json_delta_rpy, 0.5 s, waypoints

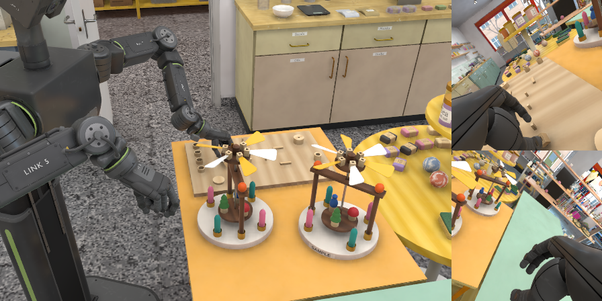R 454 -250 334, 0 0 -100, 99 17 0, 30, tips 12 18 104, 20 61 105, 6 60 105, -8 34 55, -18 33 50. L 434 351 64, 26 -3 -97, -83 -52 -20, 13, tips 13 -21 104, 13 -57 105, 5 -37 62, -9 -34 56, -18 -32 50. Base. Camera 758 -842 909, -22 80 -56, 97 26 -1

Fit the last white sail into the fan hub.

{"right": {"position": {"x": 0.3, "y": 0.0, "z": -0.1}, "thumb": {"thumb_x": 0.0, "thumb_y": -0.1, "thumb_z": 0.0}, "index": {"index_x": 0.1, "index_y": -0.5, "index_z": -0.2}, "middle": {"middle_x": 0.0, "middle_y": -0.3, "middle_z": 0.0}, "ring": {"ring_x": -0.3, "ring_y": -0.1, "ring_z": -0.7}, "little": {"little_x": 0.6, "little_y": 0.1, "little_z": -0.5}}, "left": {"position": {"x": -1.3, "y": -2.3, "z": -26.5}, "rotation": {"roll": 0.8, "pitch": -1.2, "yaw": 1.1}, "grip": 0.16, "thumb": {"thumb_x": -0.1, "thumb_y": 0.1, "thumb_z": -0.3}, "index": {"index_x": -0.1, "index_y": 0.2, "index_z": -0.1}, "middle": {"middle_x": 0.1, "middle_y": -0.3, "middle_z": -0.7}, "ring": {"ring_x": -0.1, "ring_y": 0.2, "ring_z": -0.8}, "little": {"little_x": 0.3, "little_y": 0.0, "little_z": 0.1}}, "base": {"forward": 0.2, "left": -0.1, "turn_left": 0.0}}
